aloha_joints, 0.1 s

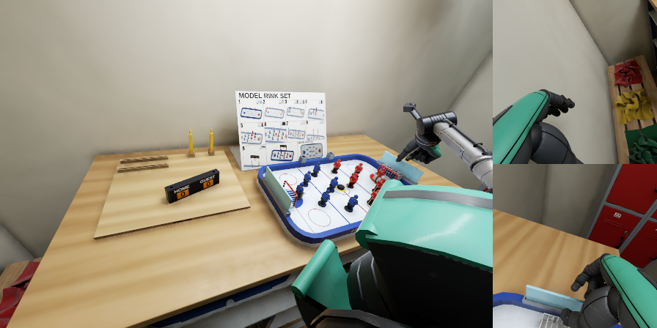R joints 108 117 -89 56 52 -63 75, 89 -932 119, 26 -22 -94, -55 -83 4, 16, tips 15 25 125, 15 68 125, 6 43 70, -10 41 63, -22 39 58. L joints -35 61 87 126 89 -97 7, 314 462 233, 0 0 -100, -100 0 0, 96, tips 15 12 123, 21 -106 124, 4 -106 125, -13 -107 122, -28 -104 102. Torso joints 227. Base. Head -46 29. Camera 128 -66 436, 54 -63 -56, -71 -70 10
[-0.603, 1.066, 1.514, 2.205, 1.561, -1.701, 0.131, 1.00, 0.015, 0.012, 0.123, 0.021, -0.106, 0.124, 0.004, -0.106, 0.125, -0.013, -0.107, 0.122, -0.028, -0.104, 0.102, 1.879, 2.035, -1.557, 0.985, 0.906, -1.095, 1.317, 0.17, 0.015, 0.025, 0.125, 0.015, 0.068, 0.125, 0.006, 0.043, 0.070, -0.010, 0.041, 0.063, -0.022, 0.039, 0.058, 0.227, 0.000, 0.000, 0.000, -0.799, 0.501]

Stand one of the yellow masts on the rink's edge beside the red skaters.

[-0.603, 1.066, 1.514, 2.204, 1.561, -1.701, 0.130, 1.00, 0.015, 0.012, 0.123, 0.021, -0.106, 0.124, 0.004, -0.106, 0.125, -0.013, -0.107, 0.122, -0.028, -0.104, 0.102, 1.826, 2.033, -1.393, 1.065, 0.902, -1.217, 1.245, 0.17, 0.015, 0.025, 0.124, 0.015, 0.069, 0.125, 0.006, 0.043, 0.071, -0.010, 0.041, 0.065, -0.021, 0.040, 0.059, 0.227, 0.000, 0.000, 0.000, -0.796, 0.500]
